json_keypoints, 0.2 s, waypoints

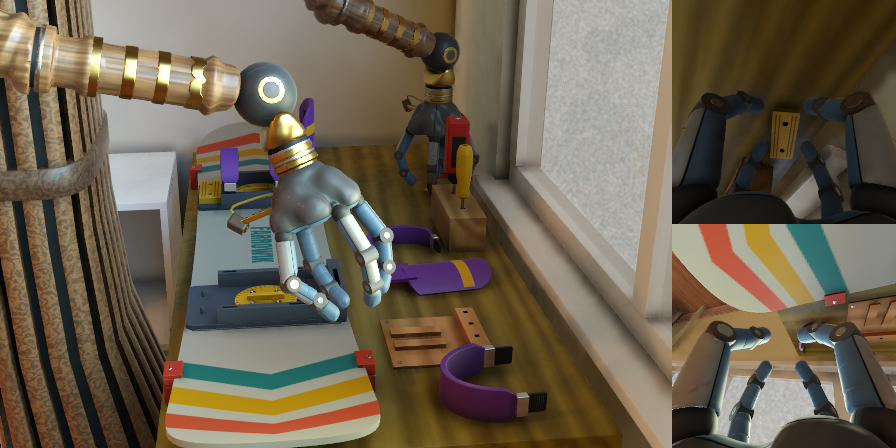R 363 -458 188, 37 -29 -88, 85 49 20, 60, tips 0 -40 179, 40 0 179, 0 40 179, -40 0 179. L 643 382 38, 0 0 -100, 30 95 0, 84, tips 0 52 179, 51 0 178, 0 -52 178, -52 0 178. Base. Camera 233 -1559 743, 9 92 -38, 99 -10 -1
{"right": {"points": [318.7, -423.4, 294.1, 329.7, -477.5, 180.4, 397.1, -438.1, 196.0], "thumb": [0.0, -39.6, 179.0], "index": [39.7, 0.0, 178.5], "middle": [-0.2, 39.6, 179.0], "ring": [-39.8, 0.1, 178.8]}, "left": {"points": [643.1, 381.7, 157.9, 658.9, 430.9, 37.8, 627.3, 332.2, 37.9], "thumb": [0.0, 51.5, 178.6], "index": [51.2, -0.2, 178.4], "middle": [-0.5, -51.7, 178.4], "ring": [-51.9, -0.2, 178.2]}, "base": [0.0, 0.0, 0.000]}

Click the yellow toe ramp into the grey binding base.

{"right": {"points": [318.7, -423.6, 294.0, 329.7, -477.7, 180.2, 397.0, -438.4, 195.8], "thumb": [0.0, -39.4, 179.0], "index": [39.2, 0.0, 178.5], "middle": [-0.4, 39.7, 178.9], "ring": [-39.5, 0.3, 178.8]}, "left": {"points": [644.5, 382.4, 158.1, 663.8, 430.2, 38.1, 624.7, 334.3, 38.2], "thumb": [0.0, 51.6, 178.6], "index": [51.3, -0.2, 178.4], "middle": [-0.5, -51.5, 178.4], "ring": [-52.0, -0.2, 178.1]}, "base": [0.0, 0.2, 0.000]}
